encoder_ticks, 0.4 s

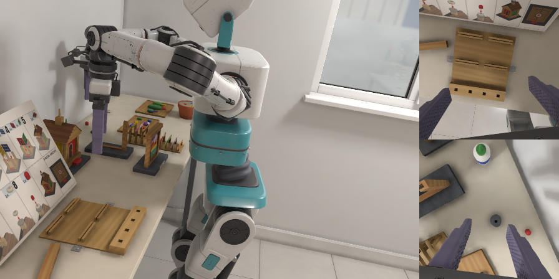R joints 99 45 -98 79 -84 89 -12, 543 -299 165, 0 0 -100, 71 -71 0, 58. L joints 139 60 -125 116 -66 89 -123, 380 290 254, 0 0 -100, 14 -99 0, 128. Torso joints 368. Base. Camera 174 1256 675, -8 -93 -37, -99 2 15
3169,2561,936,2942,1098,3066,1911,58,3626,2736,631,3373,1295,3063,647,128,368,0,0,2048

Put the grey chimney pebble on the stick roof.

3074,2599,917,2937,1049,2970,1711,58,3626,2735,631,3373,1295,3063,647,128,368,0,0,2048
